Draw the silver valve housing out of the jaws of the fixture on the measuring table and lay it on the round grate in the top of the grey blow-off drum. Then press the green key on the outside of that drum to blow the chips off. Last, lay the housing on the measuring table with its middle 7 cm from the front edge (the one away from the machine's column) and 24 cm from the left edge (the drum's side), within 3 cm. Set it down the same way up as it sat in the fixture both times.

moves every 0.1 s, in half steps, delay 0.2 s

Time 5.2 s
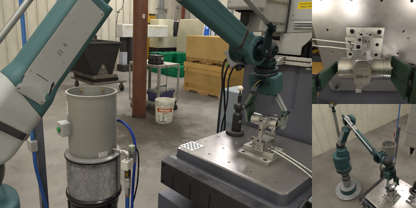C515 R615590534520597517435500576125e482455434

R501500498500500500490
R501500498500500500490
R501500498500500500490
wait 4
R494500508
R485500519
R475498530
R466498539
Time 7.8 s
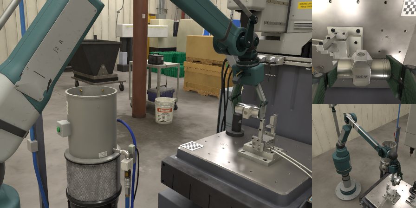C515 R601583549519597517435500576107e475452438

R412476508
R404474511
R400472511
R399472513
R399472513
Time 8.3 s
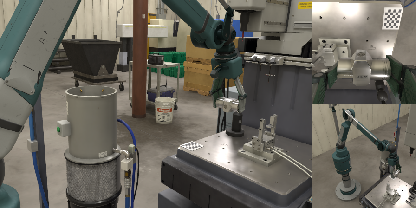C515 R578577551521596517435500576107e461444433

R400472511
R400472511
R399472513
R399472513
R400472511
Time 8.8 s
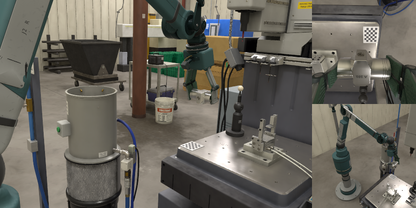C515 R550569554521596517435501576107e445435426

R400472511
R399472513
R399472513
R400472511
R400474511
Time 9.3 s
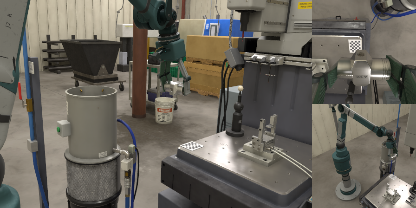C515 R521562558521596517435501576107e431430418

R399474513
R397476512
R397480512
R396482514
R396486514
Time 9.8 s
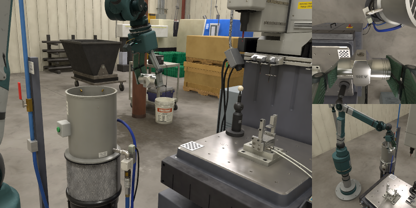C515 R493555561521596517435501576107e421427410

R397490512
R397492512
R394492513
R396496514
R396498514
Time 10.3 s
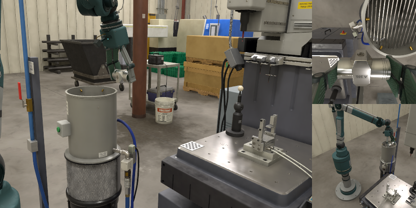C515 R464552564521596517435501576107e414425404

R399500513
R406516512
R420536510
R449556507
R476566503
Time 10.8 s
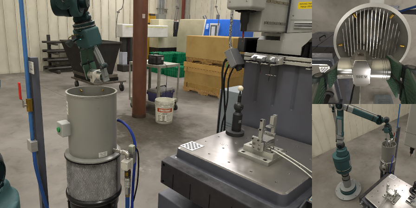C515 R436555567521596517435501576107e410425404

R492568503
R499562502
R502548501
R500532500
R498520499
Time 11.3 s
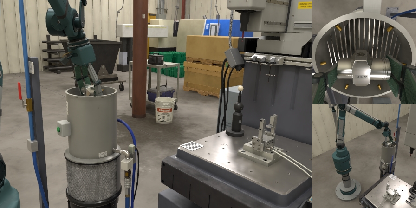C515 R431573568520596518435500576107e409427413

R500516500
hold
R500502500
hold
hold
R500498500
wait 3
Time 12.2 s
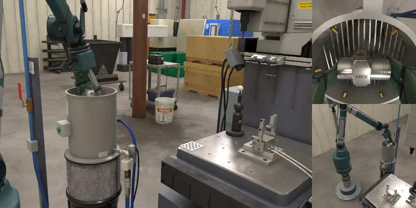C515 R431577568519597517435500576107e410428416

R500500500500500500522
hold
hold
hold
hold
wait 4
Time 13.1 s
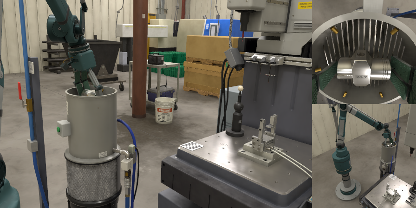C515 R431577568519597517435500576130e410428416

hold
R496486498
R494468495
R491446491
R486430488
R473426470501500498500
R459434449
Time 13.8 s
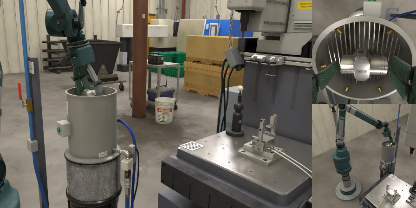C515 R430570567519597517435500576130e409426412

R448460430504500497500
R441486418504500497500
R437498413502500496500
R437502413502500496500
R439508414501500498500
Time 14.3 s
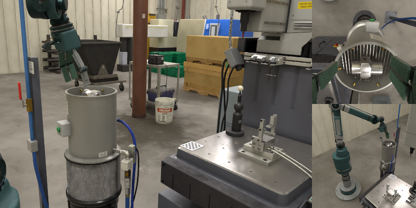C515 R418556551521596519435499576130e407423389

R439516414500500500500
R445538424501500498500
R453562435
R468584457498500499500
R482598475498500499500
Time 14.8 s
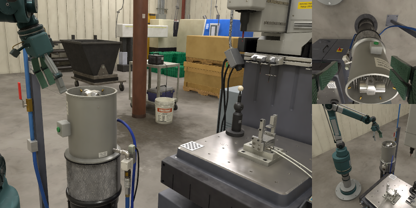C515 R401560528526594523435499576130e410423369

R490604488
R497604496499500502500
R499604502500500500500
R502598501
R506586505
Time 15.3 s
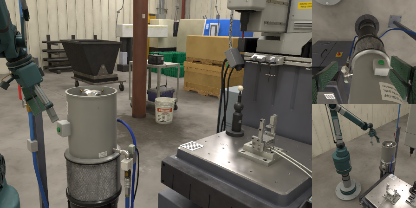C515 R396587521528593525434499576130e407423382

R510568507
R508544506497500501500
R506526505
hold
R502502501
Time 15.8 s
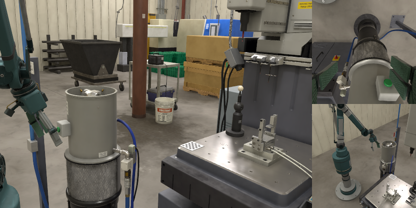C515 R398609523529592526434499575130e401425406

hold
hold
R506498505
R515498515
R520500517
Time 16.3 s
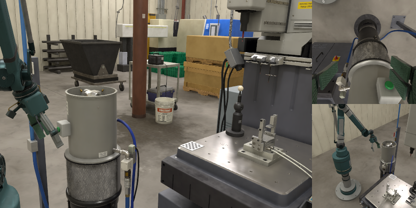C515 R398610523528593525434500575130e401426408

R521500516
R516498513
R511498510
R510500507
R510500507
